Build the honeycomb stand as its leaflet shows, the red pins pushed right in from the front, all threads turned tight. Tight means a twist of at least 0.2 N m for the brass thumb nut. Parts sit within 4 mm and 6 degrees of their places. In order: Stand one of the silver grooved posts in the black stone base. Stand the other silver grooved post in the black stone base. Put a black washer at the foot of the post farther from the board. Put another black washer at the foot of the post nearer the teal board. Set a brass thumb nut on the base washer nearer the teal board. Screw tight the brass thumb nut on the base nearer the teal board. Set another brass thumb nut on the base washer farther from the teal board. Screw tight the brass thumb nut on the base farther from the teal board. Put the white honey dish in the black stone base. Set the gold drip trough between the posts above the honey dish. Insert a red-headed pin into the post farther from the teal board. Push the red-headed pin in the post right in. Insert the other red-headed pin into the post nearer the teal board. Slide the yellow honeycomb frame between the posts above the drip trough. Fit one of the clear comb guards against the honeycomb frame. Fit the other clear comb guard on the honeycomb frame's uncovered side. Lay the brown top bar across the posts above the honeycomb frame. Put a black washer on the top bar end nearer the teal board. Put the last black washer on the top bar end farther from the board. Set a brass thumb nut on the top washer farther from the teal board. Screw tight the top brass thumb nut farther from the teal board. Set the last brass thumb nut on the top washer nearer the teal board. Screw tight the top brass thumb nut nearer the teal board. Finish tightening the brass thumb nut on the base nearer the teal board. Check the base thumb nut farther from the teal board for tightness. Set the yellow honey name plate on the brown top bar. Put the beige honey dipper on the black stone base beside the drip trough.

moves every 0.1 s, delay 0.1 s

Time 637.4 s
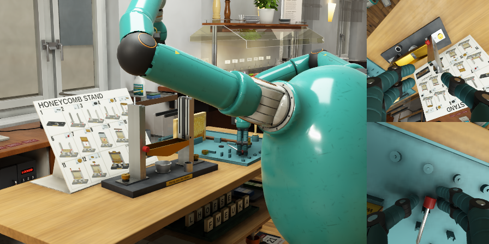C512 R558617689501600500478500402026t500478646i512520647m488521647e628533691 L476534587491596526403497477038t500528646i512473646m488473647e477518509

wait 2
R500488500
R500476500
R500473500
R500479500
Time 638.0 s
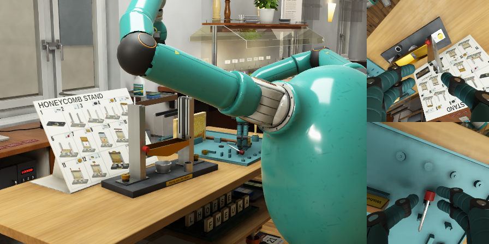C512 R558609689500600500478500402026t500478646i512521646m488521647e629530691 L476533587491596526403497477038t500528646i512473646m488473647e478518509

R500488500
R500496500
hold
hold
R499507500
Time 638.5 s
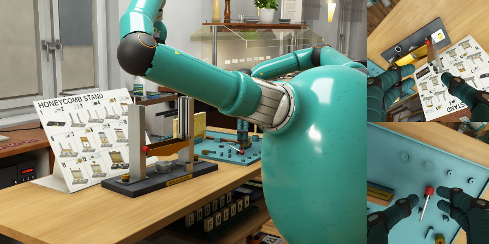C512 R558606689500600500478500402026t500478646i512521646m488521647e630528690 L476534588491596526403497477038t500528646i512473646m488473647e477518509

R499514500
R500519499500500501500
R500520499
R500518499
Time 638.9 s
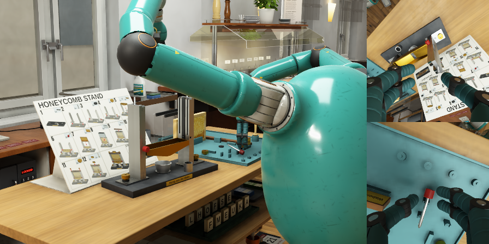C512 R558611689500600500478500402026t500478646i512521646m488521647e629531691 L476534587491596526403497477038t500528646i512473646m488473647e477518509

R500513500
R500507500
hold
hold
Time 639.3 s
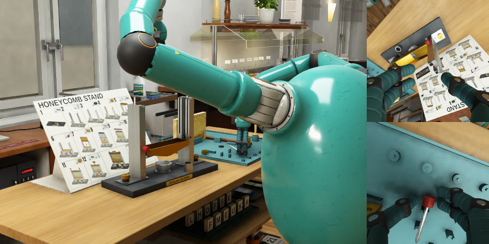C512 R558617689500600500478500402026t500478646i512521646m488521647e628534691 L476534587491596526403497477038t500528646i512473646m488473647e477518509

R500501500
R501501501500501499500t500505500i500496500m500496500
R501501501t500506500i500495500m500495500
Rt500506500m500495500
Rt500506500i500495500m500495500
